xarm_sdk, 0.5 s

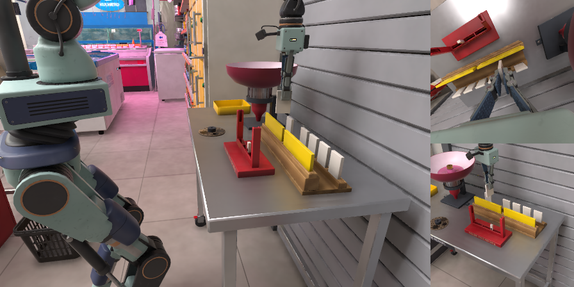R 579 -223 918, 1 0 -100, 58 81 1, 7. Base. Camera -26 -778 1076, 50 78 -37, 84 -54 -1
arm.set_servo_cartesian([579.1, -222.6, 917.8, 179.7, 0.2, 144.2])
arm.set_gripper_position(41)
base.move(0.0, 0.0, 0.0)

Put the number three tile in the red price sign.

arm.set_servo_cartesian([556.4, -215.2, 920.3, 179.7, 0.2, 165.3])
arm.set_gripper_position(0)
base.move(-0.1, 0.1, 0.0)
